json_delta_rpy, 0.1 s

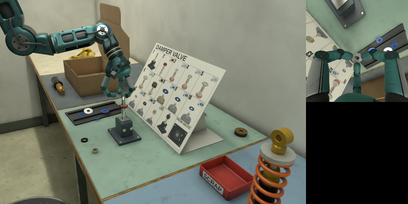R 372 -259 96, 1 1 -100, -9 100 1, 23, tips 0 -20 136, 17 10 136, -17 10 136. Base. Camera -282 -906 501, 73 54 -42, 61 -80 3

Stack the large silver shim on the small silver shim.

{"arm": {"position": {"x": -12.6, "y": -16.4, "z": 12.5}, "rotation": {"roll": -0.4, "pitch": 0.2, "yaw": -1.0}, "grip": 0.06}}
